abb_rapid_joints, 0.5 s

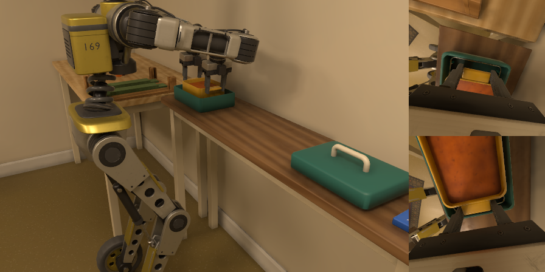R joints 76 10 -87 89 78 -80 -14, 414 60 82, -1 18 -98, 100 4 0, 60. L joints 92 52 -107 111 -99 84 -28, 407 255 84, -1 17 -98, 100 3 0, 60. Torso joints 392. Base. Camera -268 -1185 471, 42 82 -39, 89 -46 -2
T_ROB_R: MoveAbsJ [75.8,10.2,-87.4,88.8,78.4,-79.8,-14.0], vmax, fine, tool0;
T_ROB_R: g_MoveTo 59.8;
T_ROB_L: MoveAbsJ [92.1,52.3,-107.3,110.8,-99.4,83.7,-28.4], vmax, fine, tool0;
T_ROB_L: g_MoveTo 59.8;
Set_torso [391.6];
Set_base [0.0,0.0,0.0];

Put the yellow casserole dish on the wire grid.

T_ROB_R: MoveAbsJ [75.2,10.6,-87.4,88.7,78.2,-79.2,-14.4], vmax, fine, tool0;
T_ROB_R: g_MoveTo 75.8;
T_ROB_L: MoveAbsJ [91.5,52.3,-107.6,111.0,-100.4,83.1,-28.0], vmax, fine, tool0;
T_ROB_L: g_MoveTo 75.8;
